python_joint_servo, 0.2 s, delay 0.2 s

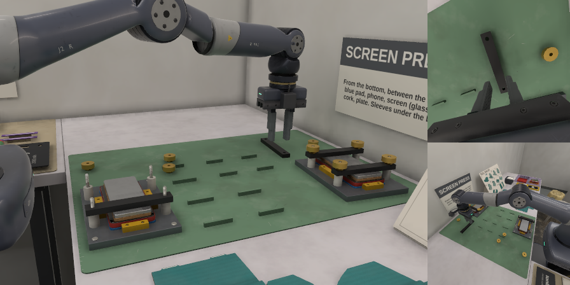R joints -12 83 12 0 85 -72, 736 139 45, -1 0 -100, 99 -11 -1, 30. Torso joints 523. Base. Camera 236 -635 320, 37 88 -31, 92 -38 1
arm.servo_j([-0.202, 1.454, 0.203, 0.002, 1.490, -1.257])
arm.gripper.move(0.030)
torso.move(0.523)
base.move(0.000, 0.000, 0.000)

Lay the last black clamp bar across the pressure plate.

arm.servo_j([-0.202, 1.470, 0.168, 0.002, 1.502, -1.259])
